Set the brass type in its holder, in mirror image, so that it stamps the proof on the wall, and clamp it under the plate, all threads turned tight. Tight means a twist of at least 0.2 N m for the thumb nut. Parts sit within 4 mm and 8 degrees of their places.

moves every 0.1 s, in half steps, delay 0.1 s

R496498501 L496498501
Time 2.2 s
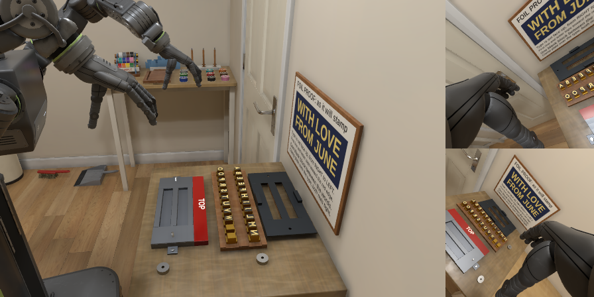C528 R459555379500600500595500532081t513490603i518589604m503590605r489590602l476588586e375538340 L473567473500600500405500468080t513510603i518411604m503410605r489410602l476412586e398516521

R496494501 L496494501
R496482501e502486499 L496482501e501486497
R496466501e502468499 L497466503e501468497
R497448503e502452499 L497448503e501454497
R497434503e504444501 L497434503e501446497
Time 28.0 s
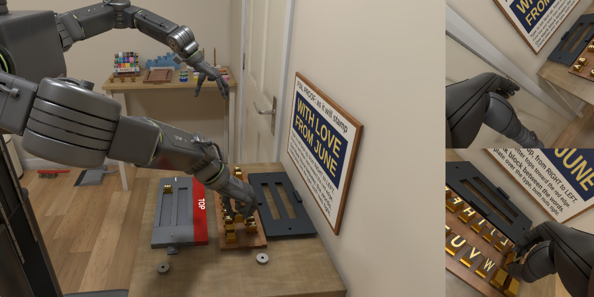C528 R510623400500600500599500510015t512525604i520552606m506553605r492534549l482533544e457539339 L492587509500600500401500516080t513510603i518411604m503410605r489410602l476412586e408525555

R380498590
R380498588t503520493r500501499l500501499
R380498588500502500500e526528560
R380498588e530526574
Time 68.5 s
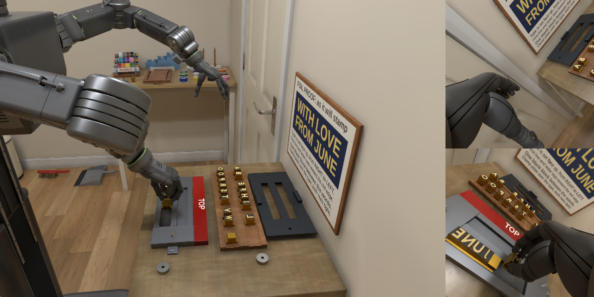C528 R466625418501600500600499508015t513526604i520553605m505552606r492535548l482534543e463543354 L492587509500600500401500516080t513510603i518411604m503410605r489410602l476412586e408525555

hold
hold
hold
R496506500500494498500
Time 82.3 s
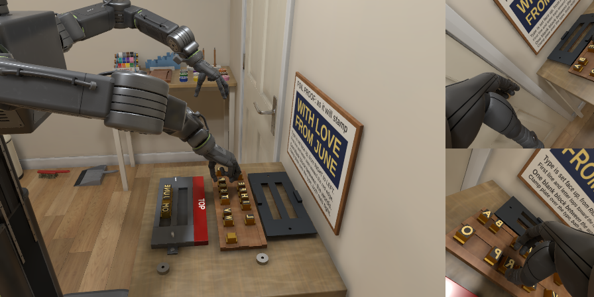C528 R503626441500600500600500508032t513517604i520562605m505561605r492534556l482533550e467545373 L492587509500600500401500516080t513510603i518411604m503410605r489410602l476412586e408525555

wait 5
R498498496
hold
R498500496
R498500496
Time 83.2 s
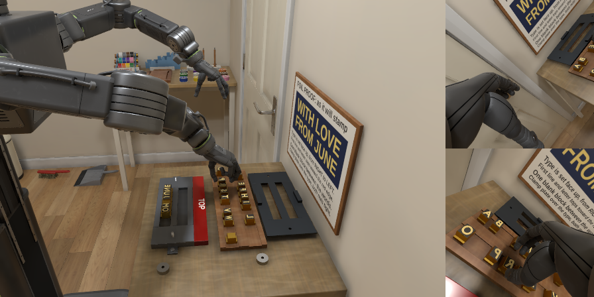C528 R503626441500600500600500509032t513517604i520562605m505561605r492534556l482533550e467545373 L492587510500600500401500516080t513510603i518411604m503410605r489410602l476412586e408525555

hold
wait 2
R496516498t500505500i500496500m500496500
R496530498500498500500
R496534498t500505500i500496500m500496500
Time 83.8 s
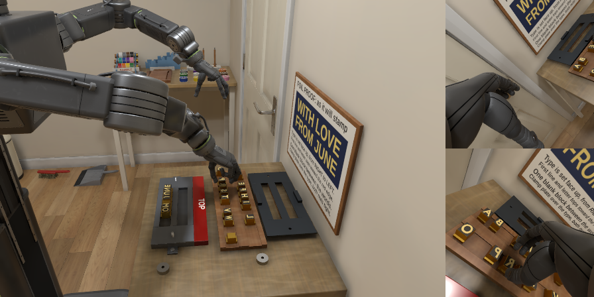C528 R503627441500600500600500509028t513519604i520560605m505560605r492534556l482533550e467546373 L492587510500600500401500516080t513510603i518411604m503410605r489410602l476412586e408525555

R496526498t500504500i500496500m500496500
Rt500504500i500496500m500496500
Rt500504500i500496500m500496500
Rt500504500i500496500m500496500
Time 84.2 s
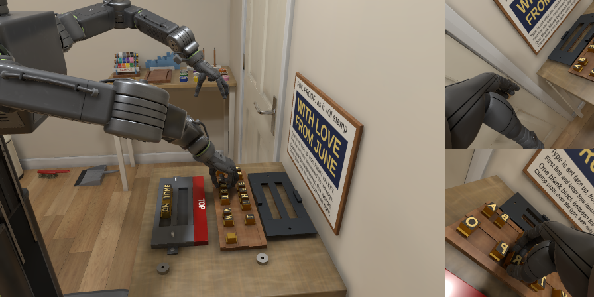C528 R503631441500600500600500510019t513524605i520555605m505555605r492534556l482533550e467549373 L492587510500600500401500516080t513510603i518411604m503410605r489410602l476412586e408525555

Rt500503499i500499500m500499500
Rt501511496i499496498m500496498r500500498l500500499
Rt502518493i499492497m499493496l500500498
Rt502520493i499490497m499491496r500500497
Rl501500498
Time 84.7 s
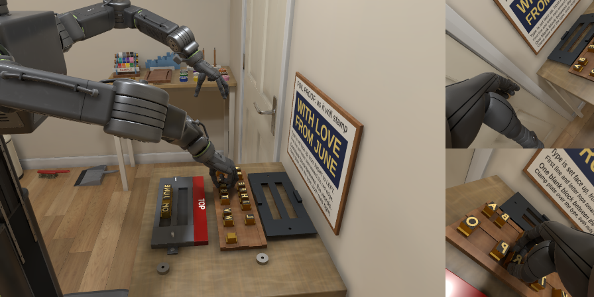C528 R503631441500600500600500510016t513526604i520554605m505554605r492534554l482533549e467549373 L492587510500600500401500516080t513510603i518411604m503410605r489410602l476412586e408525555

R498492498r500500498l501501498
R498484498r500500498
R498470498r500500498l500500498e504476500
R496458494
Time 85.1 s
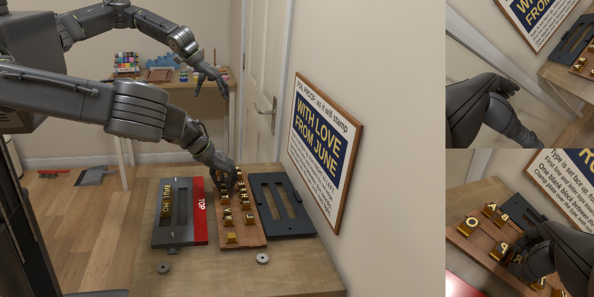C528 R503631441500600500600500510015t513526604i520554605m505554605r492534552l483534546e467549373 L492587510500600500401500516080t513510603i518411604m503410605r489410602l476412586e408525555

R480456480r500500498l500500498
R458460462
R430474440r500500498l500501498
R408486420e486484420
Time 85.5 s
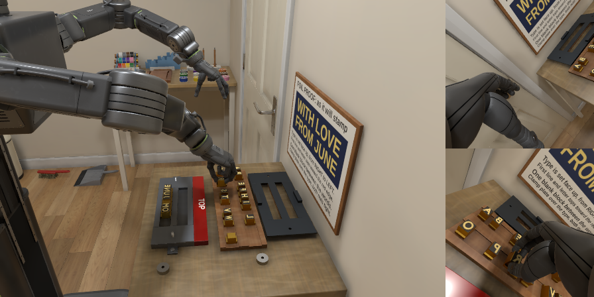C528 R501624439500600500600500510015t513526604i520554605m505554605r492533550l482534544e467544370 L492587510500600500401500516080t513510603i518411604m503410605r489410602l476412586e408525555

R394494408e480490414
R388496402t501518494r499501499l500501499e474494412
R386498400e468500412
R386502402e464504412
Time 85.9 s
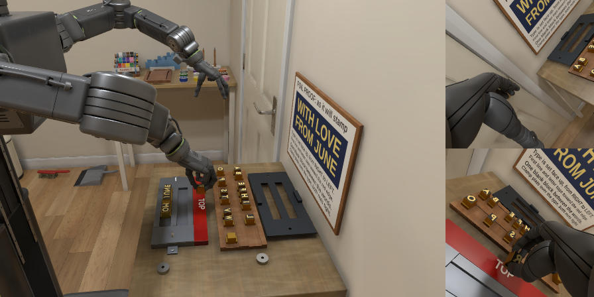C528 R488623427500600500600500510015t513526604i520554605m505554605r492533549l482534543e464542356 L492587509500600500401500516080t513510603i518411604m503410605r489410602l476412586e408525555

R400510414
R416520430r500501499
R444518454
hold
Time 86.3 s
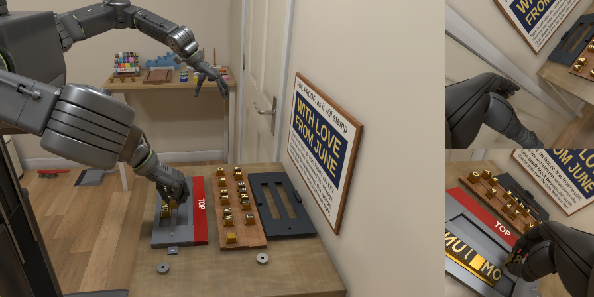C528 R471623413500600500600500510015t513526604i520554605m505554605r491534548l482535543e459544343 L492587509500600500401500516080t513510603i518411604m503410605r489410602l476412586e408525555

hold
hold
hold
hold
